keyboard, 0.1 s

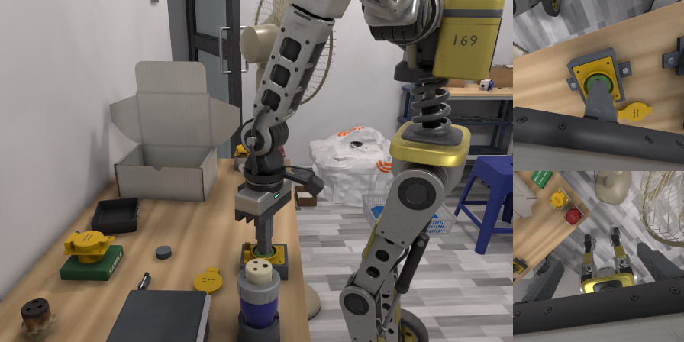R 134 15 1156, 0 100 0, 48 0 87, 110. L 12 400 593, 0 100 0, -53 0 -85, 0. Base. Camera 449, 0 39 92, 100 0 0

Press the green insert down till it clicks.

L> f4
